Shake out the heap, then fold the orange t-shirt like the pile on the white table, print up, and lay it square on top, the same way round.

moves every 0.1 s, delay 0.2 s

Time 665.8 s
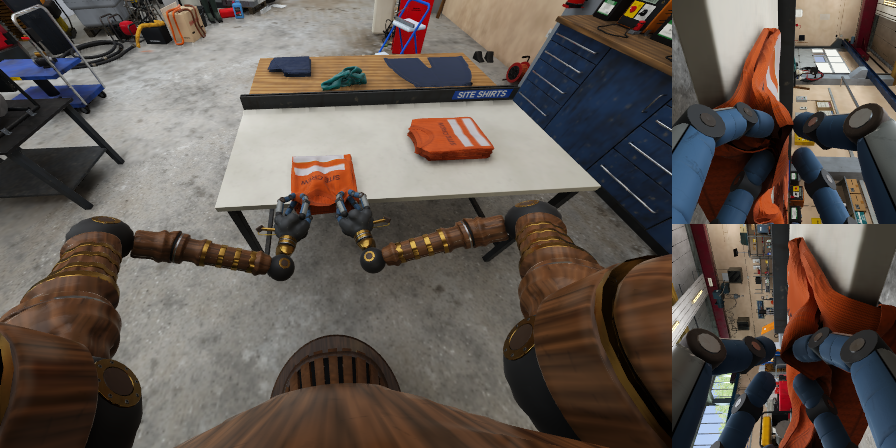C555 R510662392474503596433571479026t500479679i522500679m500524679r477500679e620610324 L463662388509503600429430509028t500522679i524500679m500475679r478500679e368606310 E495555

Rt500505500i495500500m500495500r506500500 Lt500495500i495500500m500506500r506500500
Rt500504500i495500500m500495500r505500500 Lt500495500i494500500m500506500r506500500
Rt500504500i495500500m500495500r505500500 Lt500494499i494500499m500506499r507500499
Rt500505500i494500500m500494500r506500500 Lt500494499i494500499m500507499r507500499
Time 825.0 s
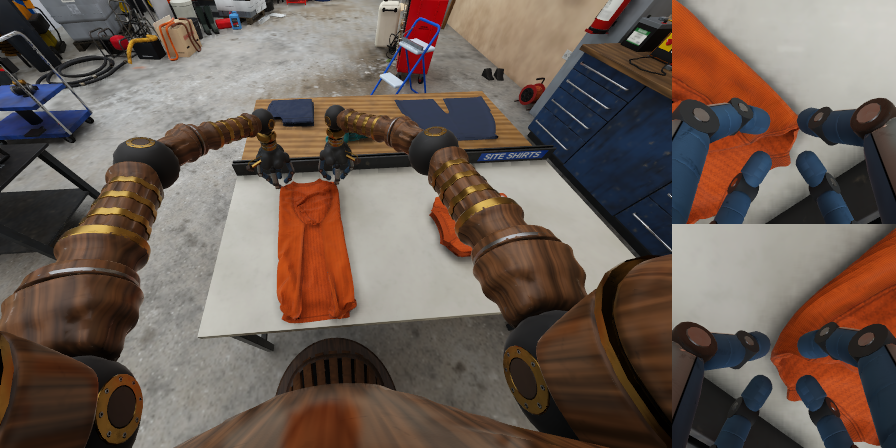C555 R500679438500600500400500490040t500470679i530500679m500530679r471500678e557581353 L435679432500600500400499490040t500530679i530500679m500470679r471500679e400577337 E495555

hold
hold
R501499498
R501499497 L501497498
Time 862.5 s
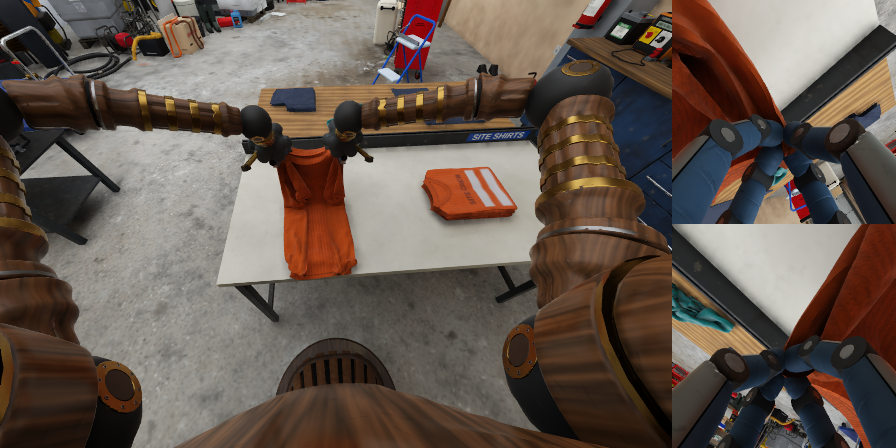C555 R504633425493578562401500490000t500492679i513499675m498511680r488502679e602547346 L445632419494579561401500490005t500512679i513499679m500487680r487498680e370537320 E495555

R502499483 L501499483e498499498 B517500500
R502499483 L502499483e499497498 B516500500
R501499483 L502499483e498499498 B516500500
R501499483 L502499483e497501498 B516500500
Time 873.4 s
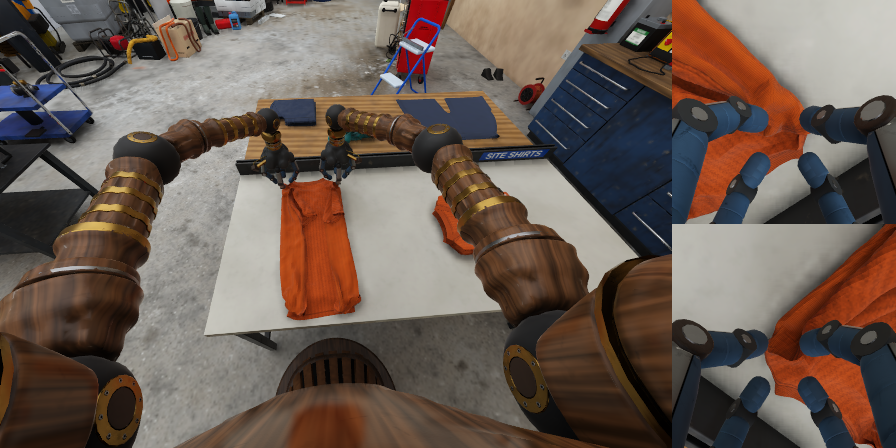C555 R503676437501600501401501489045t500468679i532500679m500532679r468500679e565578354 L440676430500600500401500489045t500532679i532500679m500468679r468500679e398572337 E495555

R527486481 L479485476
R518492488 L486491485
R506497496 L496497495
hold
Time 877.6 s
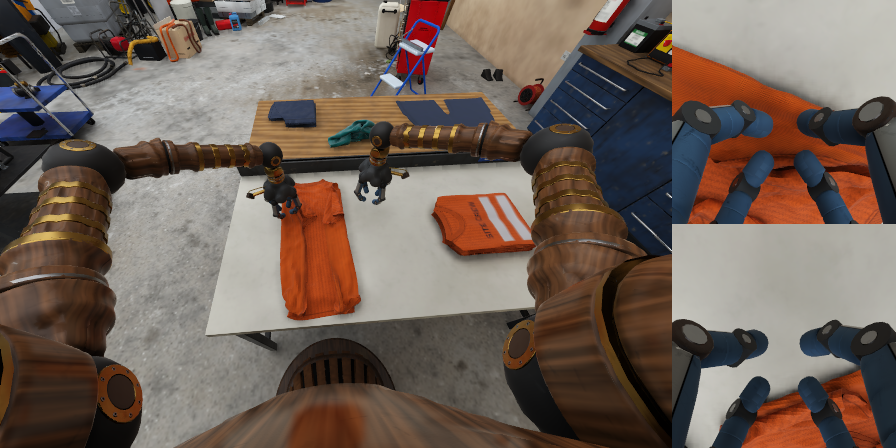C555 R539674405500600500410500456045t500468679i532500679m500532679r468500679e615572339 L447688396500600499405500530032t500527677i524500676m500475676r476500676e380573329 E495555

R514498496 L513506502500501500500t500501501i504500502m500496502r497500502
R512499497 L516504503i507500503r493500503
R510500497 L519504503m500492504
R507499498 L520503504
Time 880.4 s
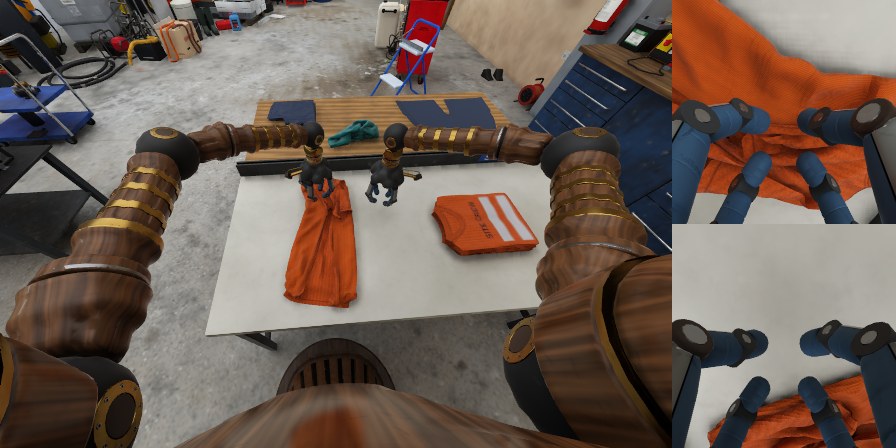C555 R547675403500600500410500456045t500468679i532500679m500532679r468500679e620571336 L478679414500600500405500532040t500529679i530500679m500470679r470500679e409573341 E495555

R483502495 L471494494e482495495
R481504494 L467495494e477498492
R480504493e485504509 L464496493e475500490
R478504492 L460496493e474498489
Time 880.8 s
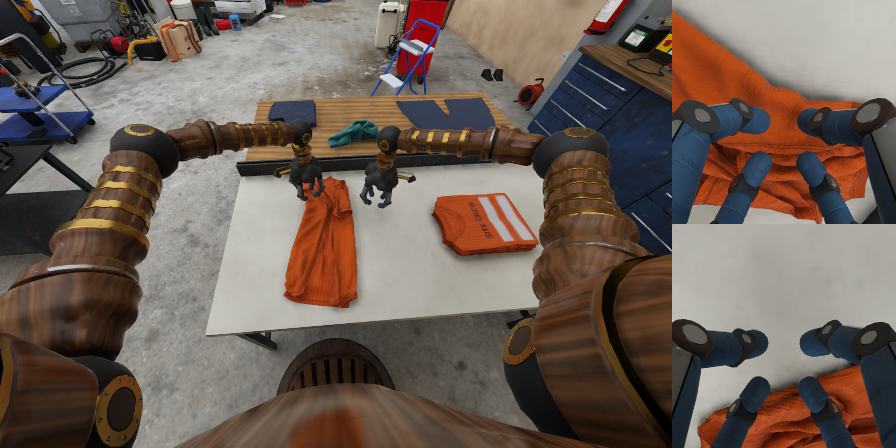C555 R540676402500600500410500456045t500468679i532500679m500532679r468500679e616573338 L467676412500600500405500532040t500529679i530500679m500470679r470500679e398570338 E495555

R477503492 L457497492e474496488
R476505492 L455498490e472499486
R478504493 L456498491e473500485
R486502495 L472499494
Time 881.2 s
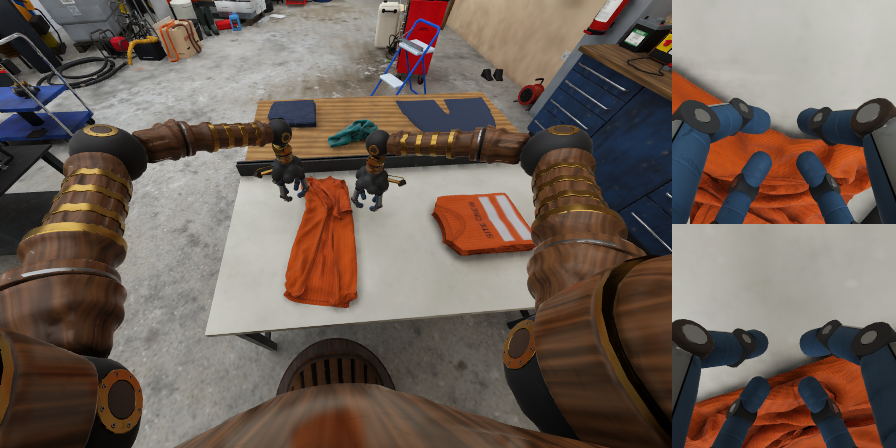C555 R531679399500600500410500456045t500468679i532500679m500532679r468500679e611573342 L449675409500600500405500532040t500529679i530500679m500470679r470500679e385567332 E495555

R495499498
hold
hold
L500499499
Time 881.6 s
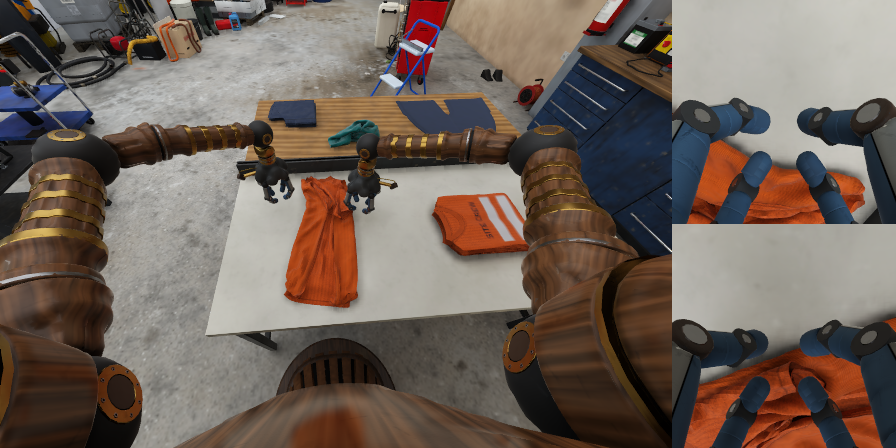C555 R526679398500600500410500456045t500468679i532500679m500532679r468500679e609574343 L440675408500600500405500532040t500529679i530500679m500470679r470500679e380567329 E495555

hold
hold
L499499499
L499499499
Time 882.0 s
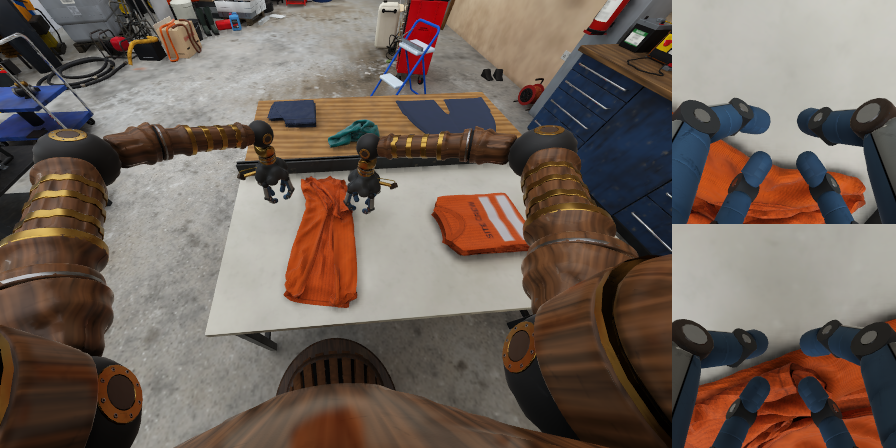C555 R526679397500600500410500456045t500468679i532500679m500532679r468500679e609574343 L439675408500600500405500532040t500529679i530500679m500470679r470500679e380567329 E495555

hold
hold
R497500486500495500500t500503500i498500500m500498500r502500500 L514501503500504500500
R493500473500490500500t500504499i494500498m500494498r506500498 L527503507500508500500
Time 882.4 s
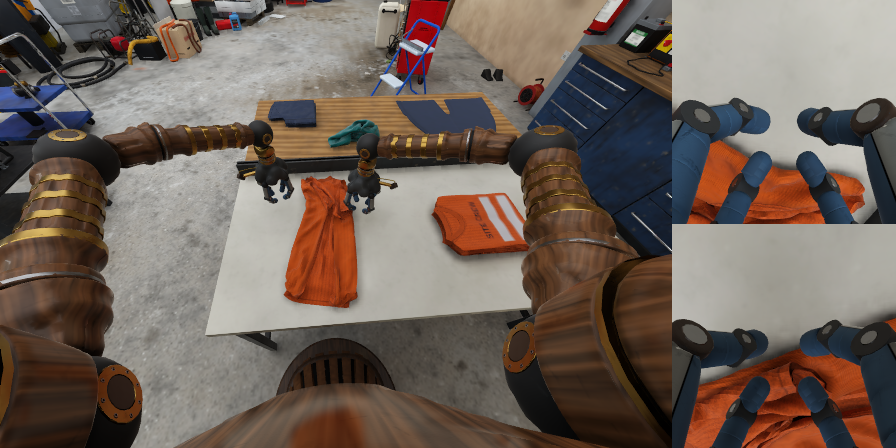C555 R526679398500600500410500456045t500468679i532500679m500532679r468500679e609574343 L439675408500600500405500532040t500529679i530500679m500470679r470500679e380567329 E495555

R492501469500488500500t500502500i498500500m500498500r502500500 L532504507500509500500e529508515
R493501471500488500500t500504499i494500498m500494498r506500498 L529505506501509500500
R492502473500489500500t500500501i501500501m500501501r499500501 L527506506501509500500
R491503474500489500500e496502502 L525506505500509500500
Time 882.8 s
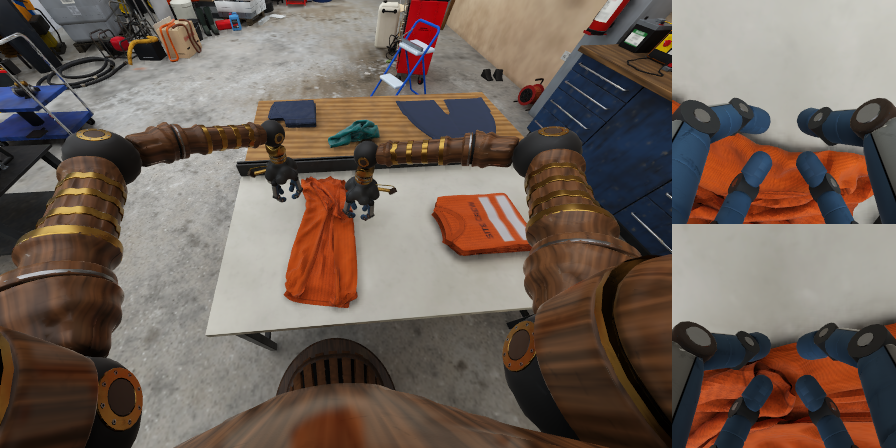C555 R523680386500600500419500442037t500471678i528500678m500528678r472500678e611574341 L451677411500600500410500544040t500529679i530500679m500470679r470500679e389570334 E495555

R490503477500488500500e495499503 L523506505500509500500
R490504480500489500500t500499500 L521507504501509500500
R490505483499489500500i501500500 L519507503501509500500
R490505485499489500500 L517508501501508500500e519508506
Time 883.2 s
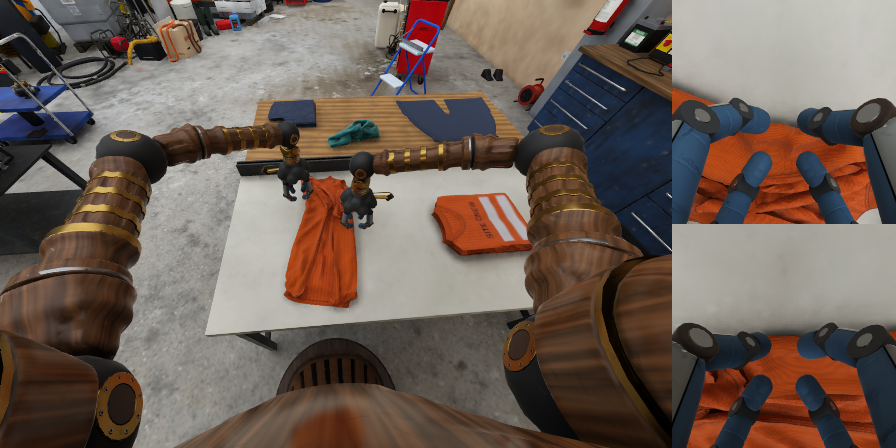C555 R519682376500600501430500429039t500471679i529500679m500529679r471500679e610573342 L461680414500600500417500556040t500529679i530500679m500470679r470500679e398573338 E495555

R490505488 L515509501501505500500e518507505
R488507489500498500500 L514509501e519510505
R487509490 L513510500e519512505
R488511491 L511512499500500499500e515512503
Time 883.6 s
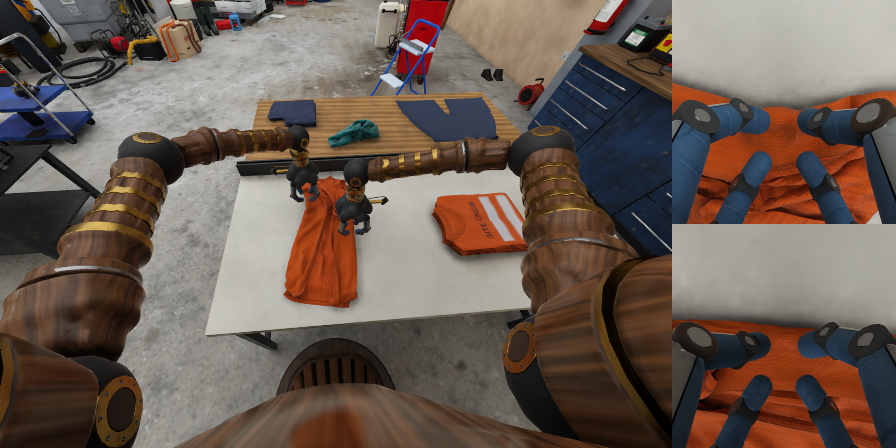C555 R514685371500600500437500422039t500470679i530500679m500529679r471500679e607575343 L469684415499600500422499563040t500529679i530500679m500470679r470500679e405576340 E495555

R491512493 L508512500
R493511495 L506511500
R496511497 L503512499
R499512498 L501513498
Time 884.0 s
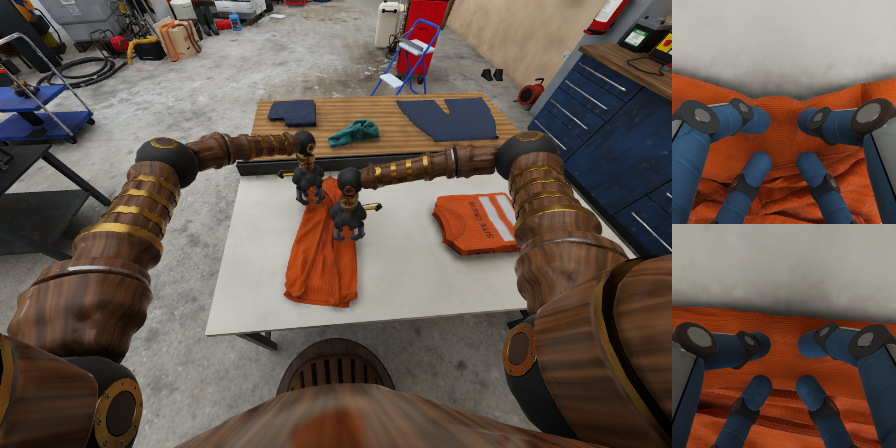C555 R510690368500600500438500422039t500470679i530500679m500529679r471500679e603579344 L473689415500600500422500563040t500529679i530500679m500470679r470500679e410580340 E495555

R500511499 L500510499
R500508499 L499507499
R500504499 L497504498
L494501498
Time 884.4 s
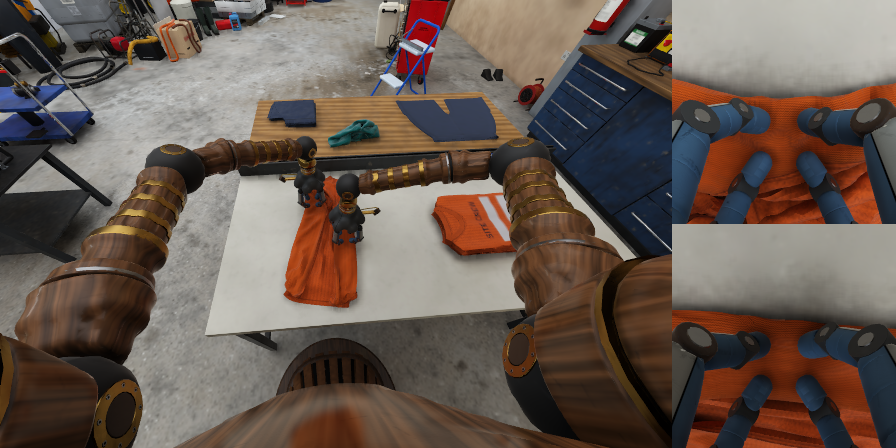C555 R510695368500600500437500422039t500470679i530500679m500529679r471500679e602582344 L473694415500600500422500563040t500529679i530500679m500470679r470500679e411583340 E495555

L490500498
L487500498
L483499497e494499499
L481499497
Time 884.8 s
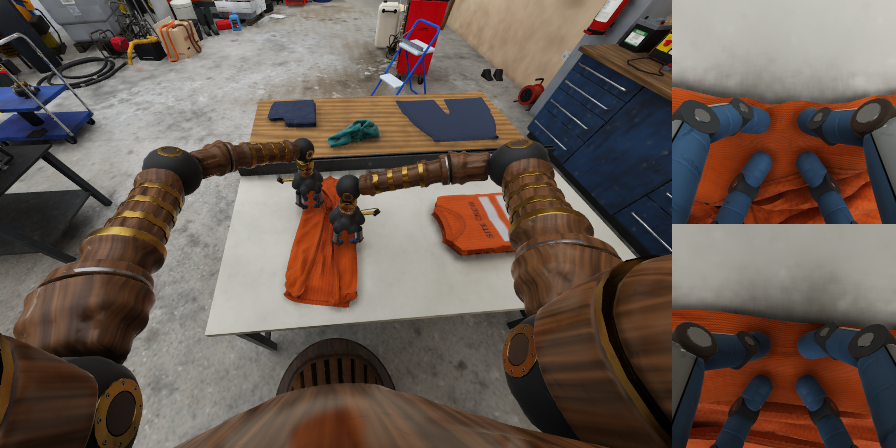C555 R510695368500600500437500422039t500470679i529500679m500529679r471500679e602583344 L470695415500600500422500563040t500529679i530500679m500470679r470500679e409584340 E495555

L481499497
Ri501499500 L481500496
L482499497
L484499497
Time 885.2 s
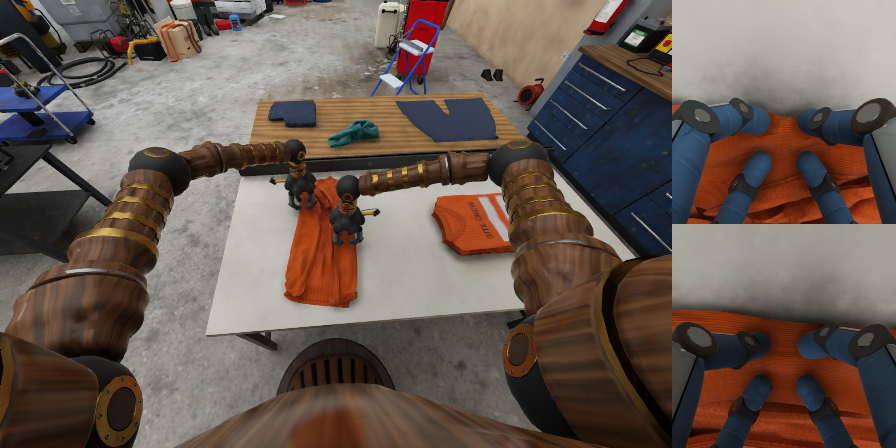C555 R510696368500600500437500422039t500470679i529500679m500529679r471500679e602583344 L462696414500600500422500563040t500529679i530500679m500470679r470500679e404583338 E495555

L487499497
R500499499 L491498498
R500495500i500500501 L495494499
R500489500 L497488499e501493502
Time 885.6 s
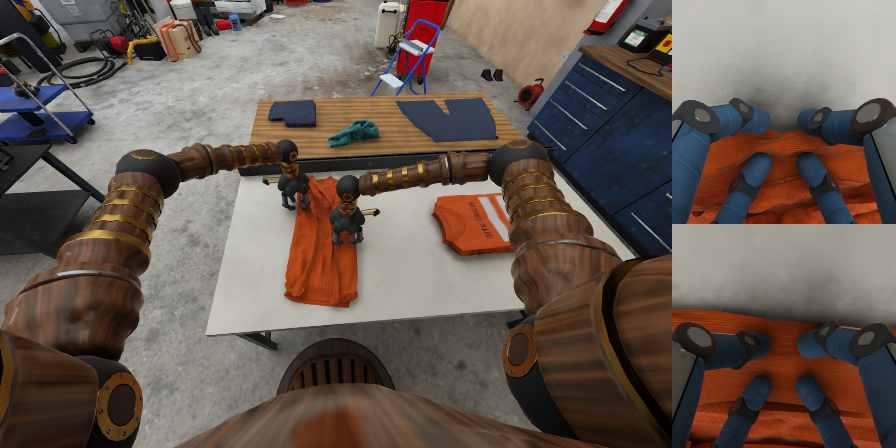C555 R510695368500600500437500422039t500470679i530500679m500529679r471500679e602583344 L455695413500600500422500563040t500529679i530500679m500470679r470500679e398583336 E495555

R501482500 L498481499
R501477500e501486502 L499475499
R501477502i500500499e501485502 L499474498
R501480503500501500500 L498477498
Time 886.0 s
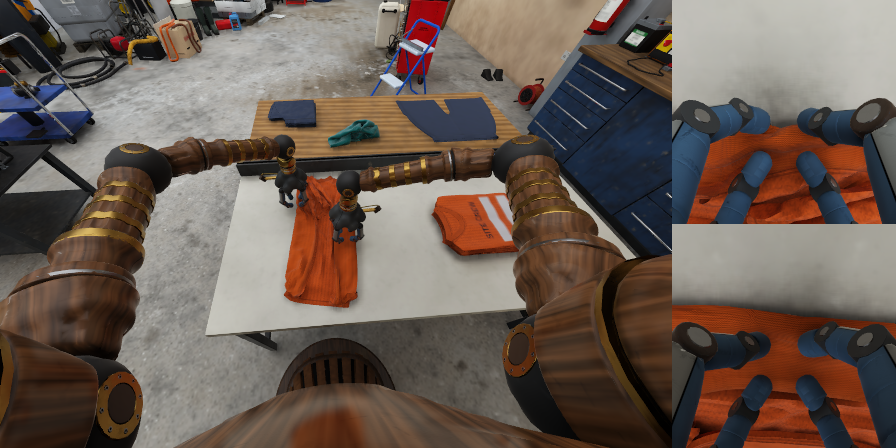C555 R510688368500600500437500422039t500470679i530500680m500529679r471500679e604578344 L454688413500600500422500563040t500529679i530500679m500470679r470500679e395577336 E495555

R503484507500507500500 L495482497
R506487514500512500500 L492486494
R510490524500515500500 L486488490
R514492532500515500500e501497500 L481489487e484492493
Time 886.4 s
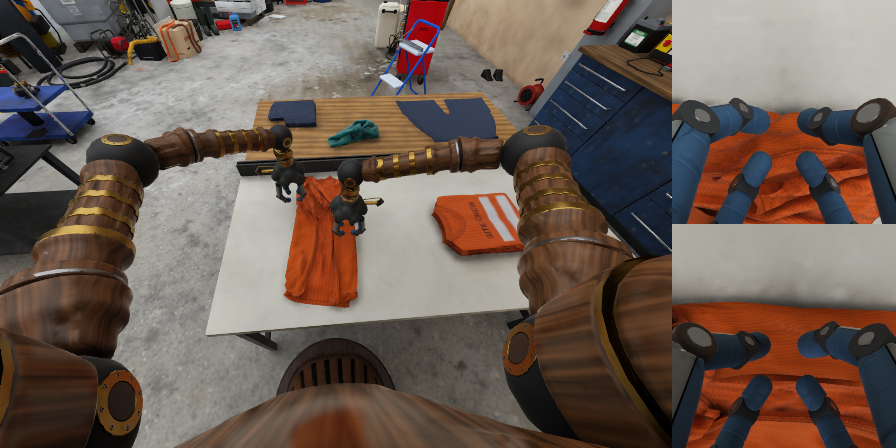C555 R512681373500600500430500428039t500470679i530500679m500529679r471500679e606574344 L452680412500600500422500563040t500529679i530500679m500470679r470500679e391572335 E495555

R517493538500515500500 L477491484e481491491
R517494539500514500500 L477492484
R511497524500509500500 L485496489
hold
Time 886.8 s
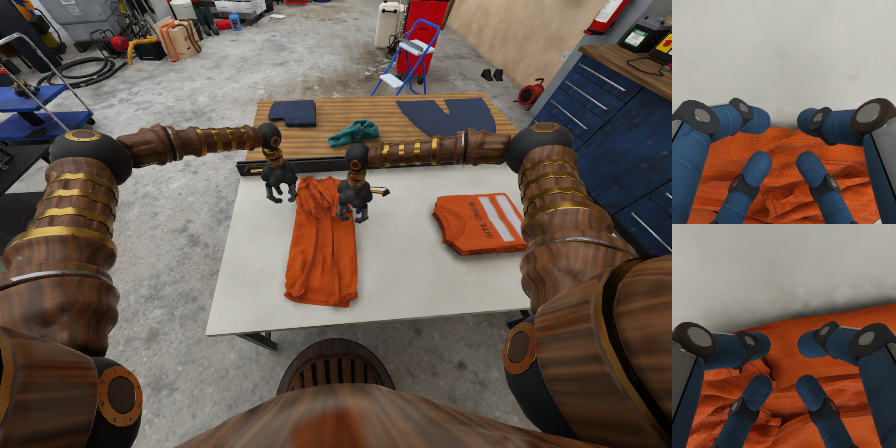C555 R518678386500600500417500444039t500470679i530500679m500529679r471500679e607573344 L444676407500600501422500563040t500529679i530500679m500470679r470500679e384568331 E495555

hold
L501499499
hold
hold
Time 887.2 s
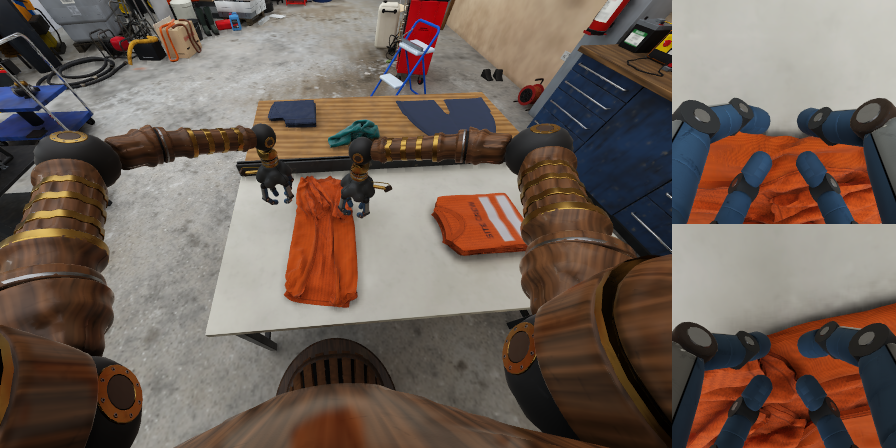C555 R519678391500600500414499448039t500470679i530500679m500529679r471500679e607574344 L442676405500600500422500563040t500529679i530500679m500470679r470500679e380568329 E495555

hold
L501499499
R500499499
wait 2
R495500508500506500500 Lt500498499i498500499m500503499r502500499
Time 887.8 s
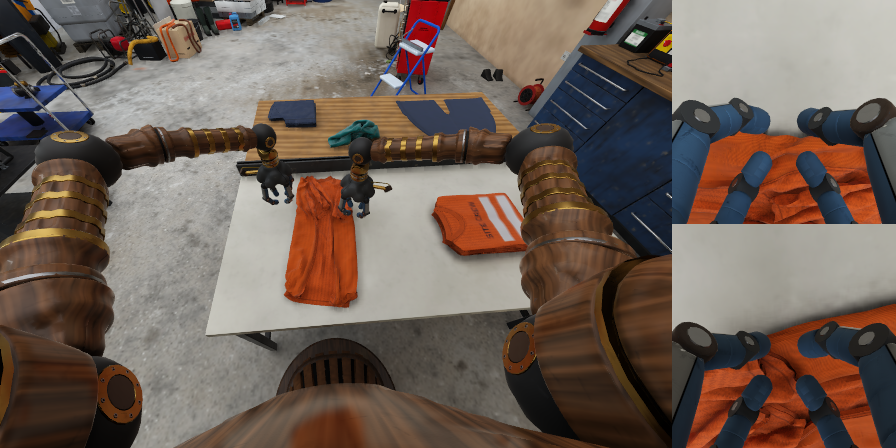C555 R519678390500600500414500448039t500470679i530500679m500529679r471500679e607573344 L442676405500600500422500563040t500529679i530500679m500470679r470500679e380568329 E495555

R490502516500512500500 Lt500495498i492500497m500508497r508500497
R488504518500514500500 Lt500498499i498500499m500503499r502500499
R489505516501514500500 Lt500496498i494500497m500507497r506500497
R491507514501514500500 Lt500502502i503500502m500497502r498500502
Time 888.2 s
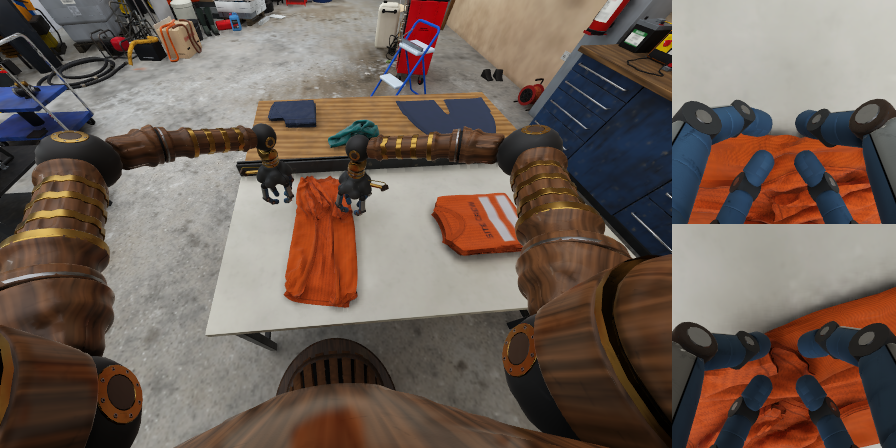C555 R516679396500600499408499461039t500470679i530500679m500529679r471500679e602576346 L442676406500600500422500563032t500526678i525500677m500475677r475500677e380568329 E495555

R493508511501514500500e484506505 Lt500499500i498500500m500502500r501500500
R495508508501514500500 Lt500496498i494500497m500506497r506500497
R496509506501513500500 L501499499t500501501i502500501m500497501r498500501
R498513504500508500500
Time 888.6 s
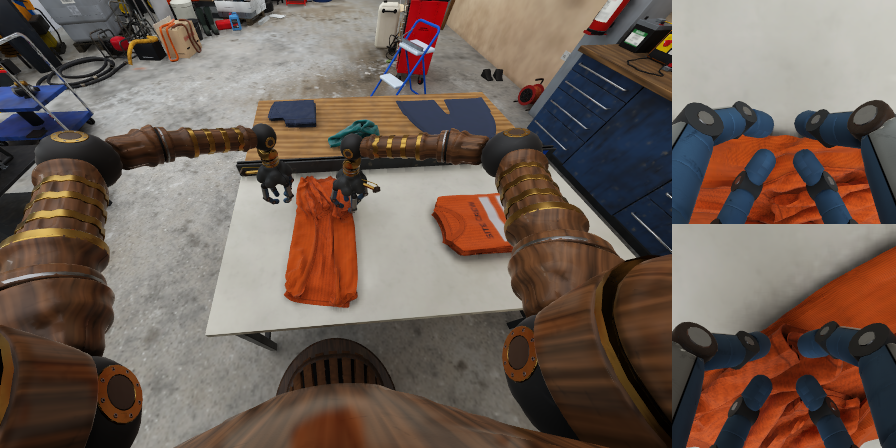C555 R513683402500600500402500482039t500470679i530500679m500529679r471500679e596578347 L442676405500600500422500563028t500525677i523500677m500477677r476500677e380568329 E495555

R499517503500503500500 L501499499t500504502
R500516501 L501499499
R500513500
R500507499
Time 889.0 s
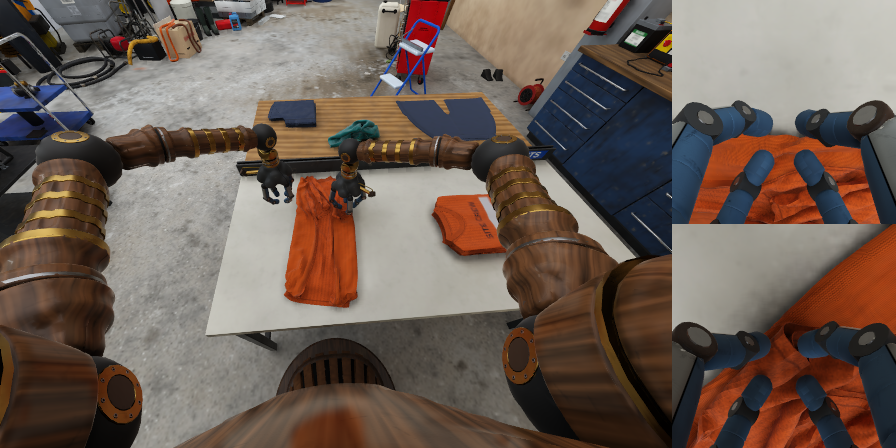C555 R512690404500600500401500489039t500470679i530500679m500529679r471500679e593584347 L442676405500600500422500563036t500528679i527500679m500473679r473500679e380568329 E495555

hold
hold
Rt500503500i498500500m500498500r502500500
Rt500505500i496500500m500495500r505500500 L501499499
Rt500505500i496500500
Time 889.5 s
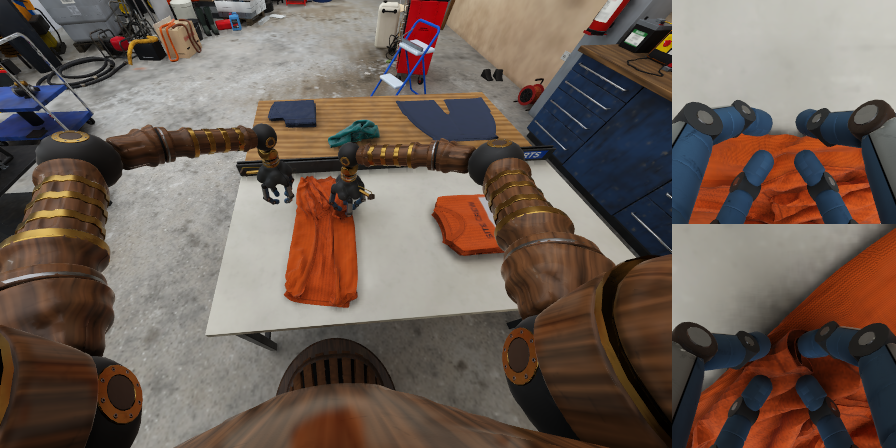C555 R512692404500600500401500489039t500470679i530500679m500529679r471500679e593585347 L443676405500600500422500563036t500528679i527500679m500472679r473500679e380568329 E495555

Rt500505500i496500500m500495500r505500500
Rt500505500i495500500m500495500r505500500
Rt500505500m500495500r505500500
Rt500506500i495500500m500495500r505500500
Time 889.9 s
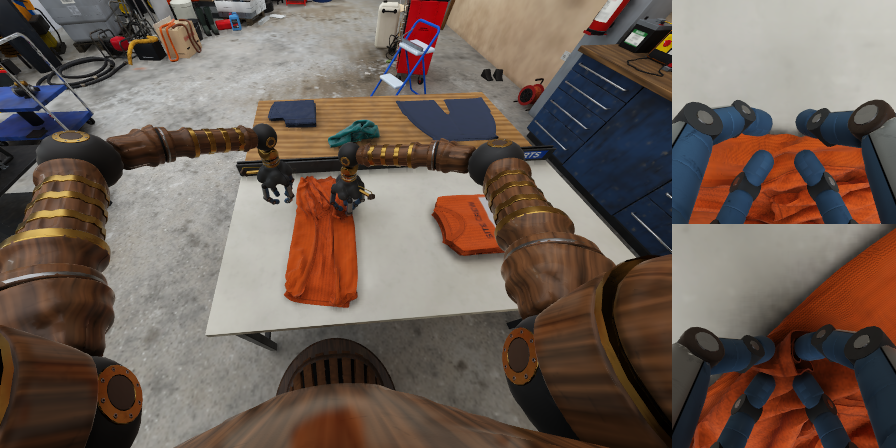C555 R512692404500600500401500489027t500477679i526500679m500524679r476500679e593585347 L443676405500600500422500563036t500528679i527500679m500472679r473500679e380568329 E495555

Rt500506500i495500500m500495500r505500500
Rt500506500i495500500m500495500r506500500
Rt500506500i495500500m500494500r506500500
Rt500506500i495500500m500494500r506500500
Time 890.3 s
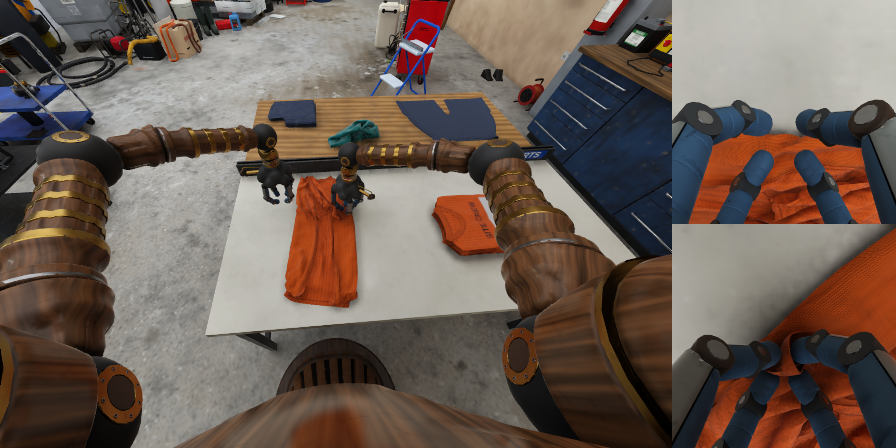C555 R512692404500600500401500489014t500484679i520500679m500518679r482500679e593585347 L443676405500600500422500563036t500528679i527500679m500472679r473500679e380568329 E495555

Rt500506499i494500499m500494499r507500499
Rt500507498i494500499m500493499r508499498
Rt500506498i493500499m500493499r505499498
Rt500503498i497500499m500492500r504499498
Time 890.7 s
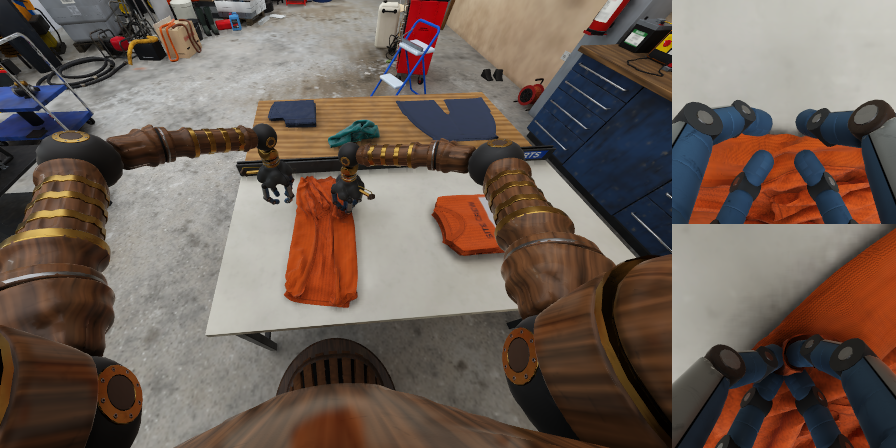C555 R512692404500600500401500489005t500488681i516500680m500513680r485501681e593585347 L443676405500600500422500563036t500528679i527500679m500472679r473500679e380568329 E495555

Rm501490500
Rt500506497i494500497m501490498r507498497
Rt500517491i477500487m501478485r523499487
Rt500528482i462500474m500464469r538499473
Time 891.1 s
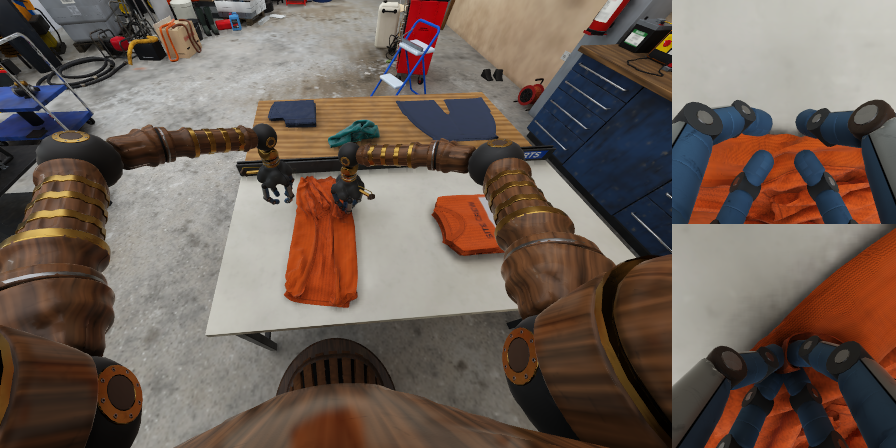C555 R512692404500600500401500489003t500488681i517500681m499510683r485501681e593585347 L443676405500600500422500563036t500528679i527500679m500472679r473500679e380568329 E495555

Rt500535474i453500462m501454456r546498461
Rm501454458
Rt500533476
L501499499
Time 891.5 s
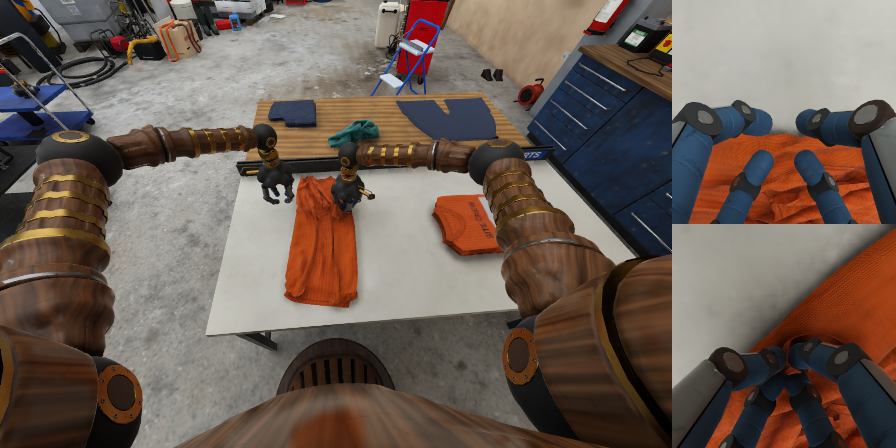C555 R512692404500600500401500489000t500491680i514502680m499511682r488504680e593585347 L443676405500600500422500563036t500528679i527500679m500472679r473500679e380568329 E495555

hold
L501499499
R501495500 L501499499
R501490501 L502499499
R502483503e497492503
R503478505e498488503 L501499499500499500500
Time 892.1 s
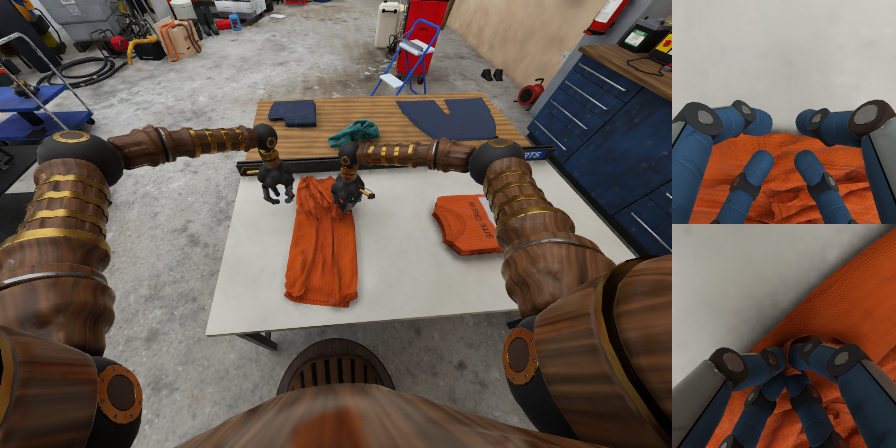C555 R512690404500600500401500489000t500491680i514502680m499511682r488504680e593584347 L443676406500600500422500563036t500528679i527500679m500472679r473500679e381568329 E495555

R503475506e500487502 L502499499500496500500
R504474506 L504499498500492500500
R505475506 L506499498500490500500
R506478506 L507499499500490500500
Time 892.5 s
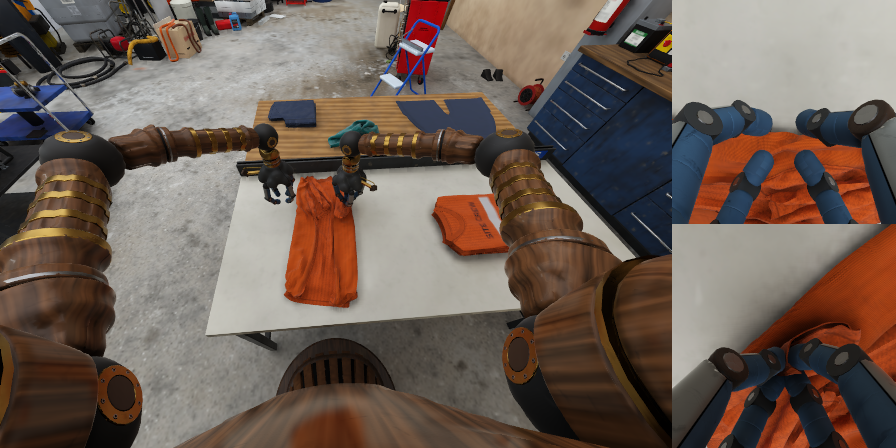C555 R513681407500600500401500489000t500491680i514502680m499511682r488504680e594579348 L444676406500600500419500559036t500528679i527500679m500472679r473500679e381568330 E495555

R509482506 L509500499500490501500
R512485507 L511500498500489501500e510501505
R517487507e505493499 L513500498500489500500e512500506
R522487508e507493498 L515500498500490500500
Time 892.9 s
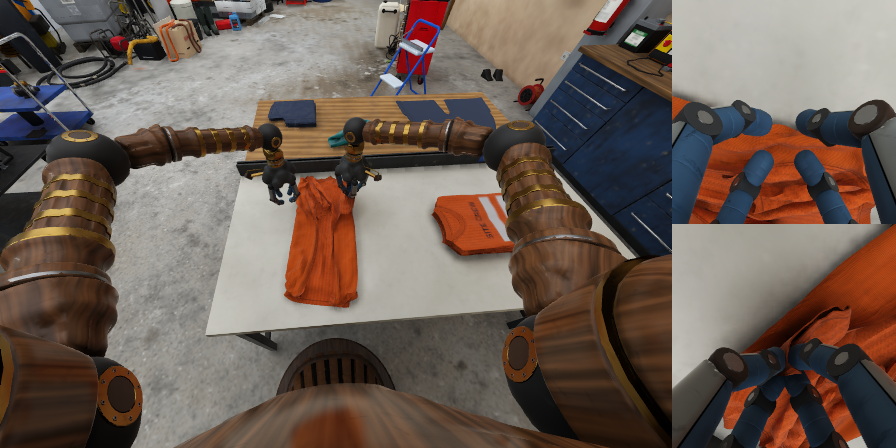C555 R517671410500600500401500489000t500491680i514502680m499511682r488504680e597573348 L448676405500600500410500544036t500528679i527500679m500472679r473500679e384568331 E495555

R525487508e508494498 L516500498501490500500
R526490507 L517501497501490500500
R526492507 L518500498500490500500
R526494506 L520500498500490500500
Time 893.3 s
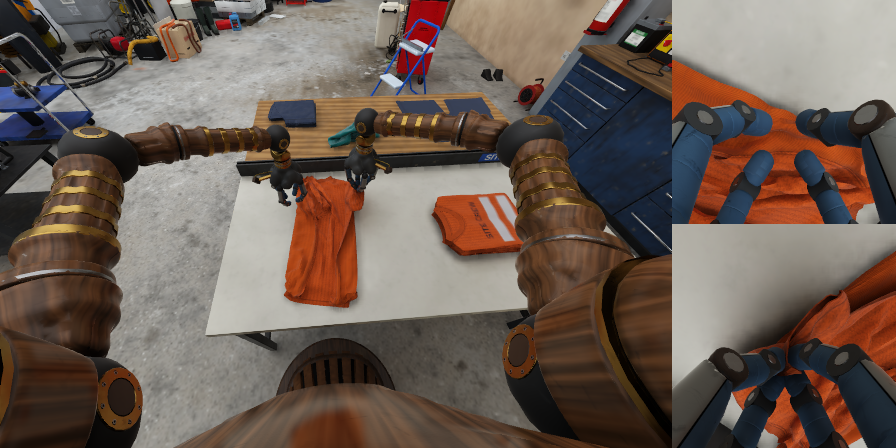C555 R528667414500600500401500489000t500491680i514502680m499511682r488504680e603570346 L455677405500600500404500529036t500528679i527500679m500472679r473500679e387568333 E495555

R524499505 L521500498500490500500
R523502504e506502497 L522500497500490500500e517504507
R523506504e505503497 L521501497500490500500e517503507
R523509504e505507497 L522501497500490500500e519504507
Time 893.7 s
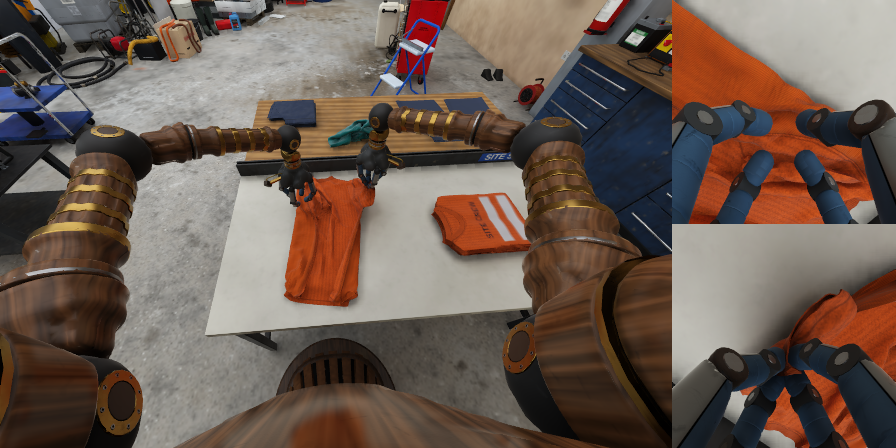C555 R538666417500600500401500489000t500491680i514502680m499511682r488504680e609570343 L464677404500600500401500514036t500528679i527500679m500472679r473500679e393569336 E495555

R523513503e505510496 L523501497500490499500e518506507
R524516502 L524501498500490499500e520505507
R524520502 L523501498500490500500e521507507
R522520502 L522500497501491500500e520506507
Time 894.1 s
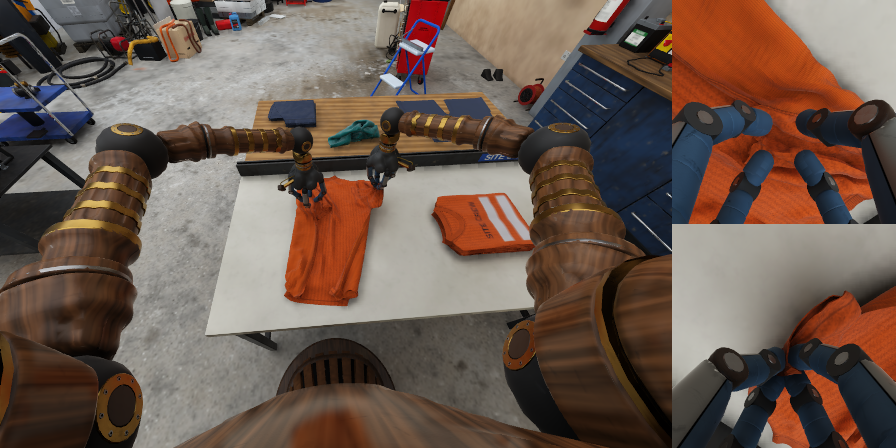C555 R549672419500600500401500489000t500491680i514502680m499511682r488504680e613573340 L474678404500600500400500498036t500528679i527500679m500472679r473500679e400570339 E495555

R513512500 L513500498501494500500
hold
hold
R498498499
